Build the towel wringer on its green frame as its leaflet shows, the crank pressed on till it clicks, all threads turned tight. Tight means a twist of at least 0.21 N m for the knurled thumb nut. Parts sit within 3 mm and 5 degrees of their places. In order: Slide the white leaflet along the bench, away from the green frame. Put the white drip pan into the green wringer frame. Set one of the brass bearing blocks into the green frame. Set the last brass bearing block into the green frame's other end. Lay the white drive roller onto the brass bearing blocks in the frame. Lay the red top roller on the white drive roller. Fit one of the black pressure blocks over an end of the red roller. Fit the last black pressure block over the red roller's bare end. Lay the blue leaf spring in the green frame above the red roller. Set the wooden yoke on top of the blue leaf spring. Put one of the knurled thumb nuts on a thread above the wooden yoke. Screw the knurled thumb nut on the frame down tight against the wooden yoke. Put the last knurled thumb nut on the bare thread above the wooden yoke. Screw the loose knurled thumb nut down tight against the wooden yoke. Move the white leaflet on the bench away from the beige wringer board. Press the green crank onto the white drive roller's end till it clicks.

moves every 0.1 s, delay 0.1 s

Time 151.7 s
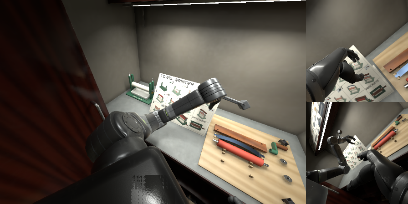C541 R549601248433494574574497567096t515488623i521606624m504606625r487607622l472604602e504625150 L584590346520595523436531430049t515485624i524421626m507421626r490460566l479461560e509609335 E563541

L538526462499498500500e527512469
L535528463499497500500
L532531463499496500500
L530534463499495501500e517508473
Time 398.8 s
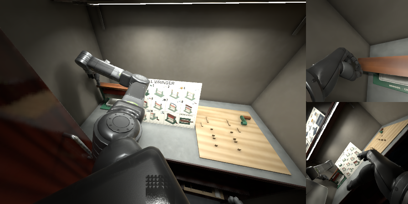C541 R549601248433494574574497567096t515488623i521606624m504606625r487607622l472604602e504624150 L405593411491600501519503402012t517472624i515436625m507455563r490458556l478458551e479568362 E563541

L499498499498539500500
L499498499499520500500
hold
Lt496486496
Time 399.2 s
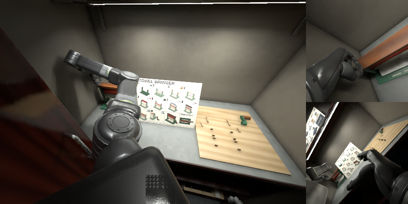C541 R549601248433494574574497567096t515488623i521606624m504606625r487607622l472604602e505624150 L405593412491600502483501401012t517473624i515436625m507455563r490457556l478458551e471565362 E563541

hold
Lt498491498i502509498
Lt500498500i500502500
Lt501501500i500499500
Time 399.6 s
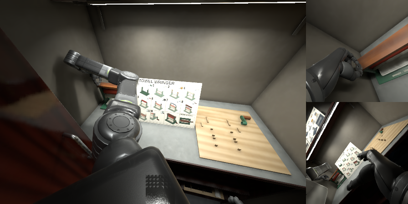C541 R549601248433494574574497567096t515488623i521606624m504606625r487607622l472604602e504624150 L405593412491600502483501401013t516473625i515435625m507455563r490457556l478458551e471565362 E563541

Lt501502500i500499500
L501499499t500502500i500499500
Lt500503500i500498500
Lt500503500i500497500
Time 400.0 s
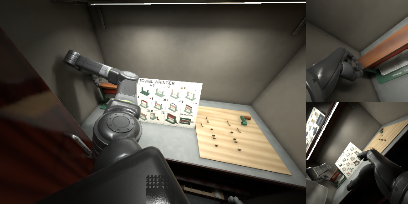C541 R550601248433494574574497567096t515488623i521606624m504606625r487607622l472604602e505624150 L405593411491600502483501401016t517475625i515433626m507455563r490457556l478458551e471565362 E563541

Li500497499
Lm500501502r500501502l500501501
Lt499500500m500501506r500502503l500501503
L502499500500494500500r500503504l500502506
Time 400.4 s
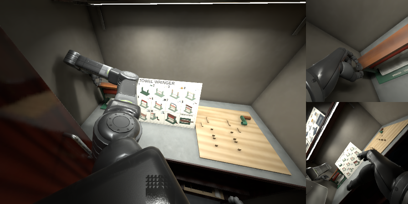C541 R550601248433494574574497567096t515488623i521606624m504606625r487607622l472604602e505625150 L405593411492600502483501401019t517477625i515430625m507456565r490458558l478459552e471565362 E563541

L502499500502476499500i500499501m499500506r500501505
L502498500503458499500t499500500m499500506l500501502
L503498499504449500500r500500504l501500502
L502498499504447500500m500500502r500500502
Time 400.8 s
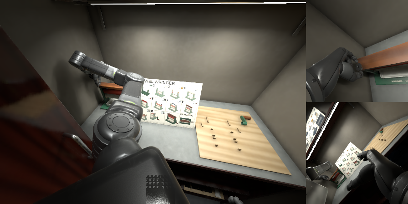C541 R550601248433494574574497567096t515488623i521606624m504606625r487607622l472604602e505625150 L405593411492600501529504404020t516477625i515429626m506456573r490459563l478461556e482568362 E563541

L502498499504447500500m500500502r500500502
L501498500505446500500r500500502l500500502
L501498500504447500500m500500501
L501499500504447500500
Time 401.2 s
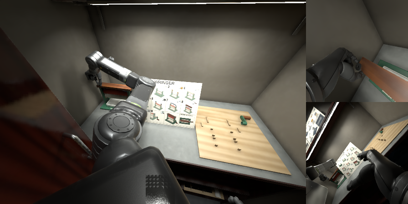C541 R549601248433494574574497567096t515488623i521606624m504606625r487607622l472604602e505624150 L405593411493600502585507448020t515477625i515429626m506457574r490459566l478461559e492572361 E563541

L500498500504447500500
L501498501504447500500
L501498500504447500500
L501498500504448500500
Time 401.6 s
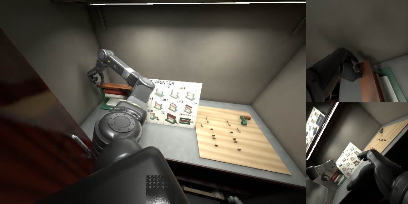C541 R549601248433494574574497567096t515488623i521606624m504606625r487607622l472604602e504624150 L405593412492600502598507517020t515477625i515429626m506457574r490459566l478461559e487571361 E563541

L501498499504452500500
L501498499504457499500
L501499498503469499500
L501499498502484499500
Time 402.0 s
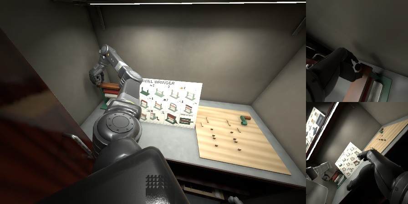C541 R549601248433494574574497567096t515488623i521606624m504606625r487607622l472604602e505624149 L404593411491600501573506568020t515477625i515429626m506457574r490459566l478461559e471561362 E563541

hold
hold
hold
Lt500496500i500505500
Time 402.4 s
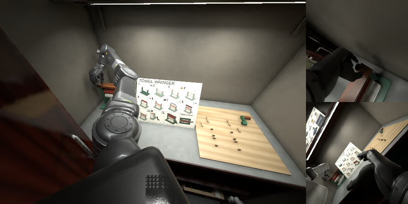C541 R550601248433494574574497567096t515488623i521606624m504606625r487607622l472604602e505625150 L405593411491600502570505572020t515477625i515429626m506457574r490459566l478461559e469560362 E563541

Lt500494500i500506500
Li500506500
Lt499495500i500507500
Lt500499499i500503499
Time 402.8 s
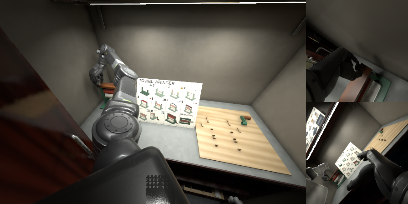C541 R550601248433494574574497567096t515488623i521606624m504606625r487607622l472604602e505624150 L405593411492600502570504571013t515473625i515434626m506457574r490459566l478461559e469560362 E563541

Lt500493498i500507498m500500499r500500499
Lt501488497i502512496m500500497r500500497l501500498
Lt501484496i502515495
L502498499500504500500m500500497r500500497l501499497
L502498500499517500500m500500497r500500497
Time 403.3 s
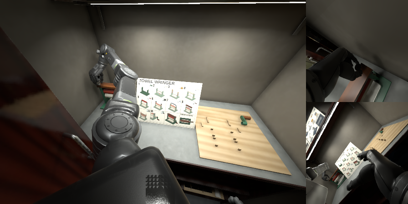C541 R550601248433494574574497567096t515488623i521606624m504606625r487607622l472604602e505624150 L405593411492600502571504570011t515472624i515436625m506456571r490459563l479460557e470561362 E563541

L502498499497531501500m500500497l500500498
L503499499496541502500m500500497r500500497l500500498
L502499499496547502500
L502498499496551501500m500500497r500499497l500499498
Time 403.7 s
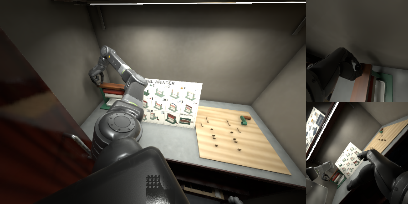C541 R550601248433494574574497567096t515488623i521606624m504606625r487607622l472604602e505625149 L405593412493600502596507527011t516472624i515435625m506456568r490459560l479460554e484571362 E563541

L501498499496553502500
L501499499496553502500i503515496m500500497r500499497l500499498
L501498499496553502500
L501498499496553502500
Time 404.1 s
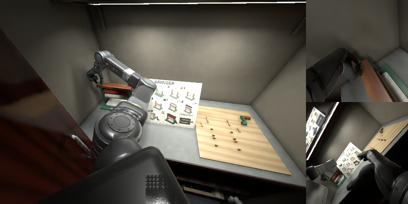C541 R549601248433494574574497567096t515488623i521606624m504606625r487607622l472604602e504624150 L405593412493600501590507456011t516472624i516435626m506456564r490458557l478459552e492572361 E563541

L500499499496552502500t499486496m500499498r499499499l500499499
L500499499496553502500
L500499499496553501500
L500498500496554500500
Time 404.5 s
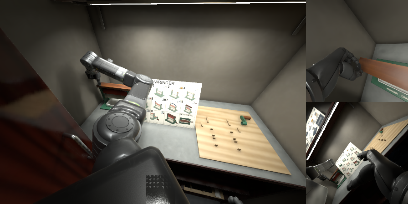C541 R549601248433494574574497567096t515488623i521606624m504606625r487607622l472604602e504624150 L405593411491600501539504408011t517472624i516436626m506455563r490458556l478458551e485568362 E563541

L500499500496554500500
L500498499498542500500
L500498499499523500500
hold
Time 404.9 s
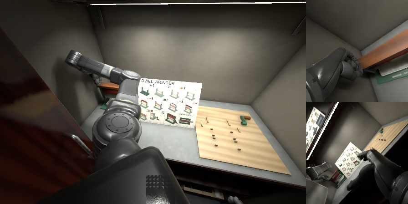C541 R549601248433494574574497567096t515488623i521606624m504606625r487607622l472604602e505624150 L405593412491600502484501401012t518472624i516436626m506455563r490458556l478458551e472564363 E563541

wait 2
Lt498489497i501511497
Lt499496499i500504499
Lt500501500i500499500
Lt500501500i500499500
